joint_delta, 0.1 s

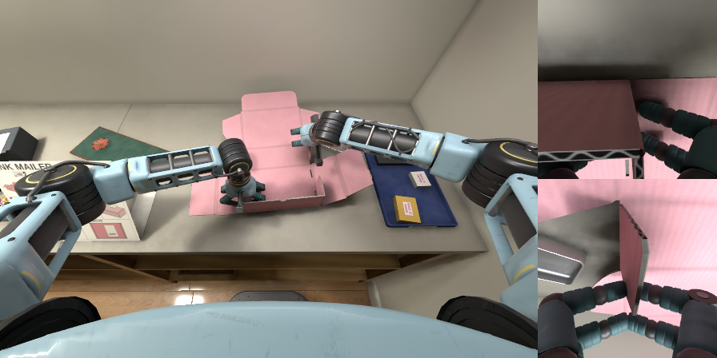R joints 71 35 -94 88 39 -52 -26, 620 -127 69, 62 9 -78, -14 99 0, 0, tips 19 -6 108, 19 7 109, -19 5 107, -19 -5 107. L joints 59 29 -88 96 -118 80 162, 421 75 -4, 0 0 -100, -6 100 0, 19, tips 19 18 109, 19 -17 109, -19 -19 109, -19 17 109. Torso joints 770. Base. Head 0 58. Camera 120 -2 605, 53 0 -85, 0 -100 0

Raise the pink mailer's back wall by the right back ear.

R501528499558508468511500t500510491i500484485m500487488r500514487 L491499492491488487502506t500504503i500498502m500498502r500501501 T499 B500500500
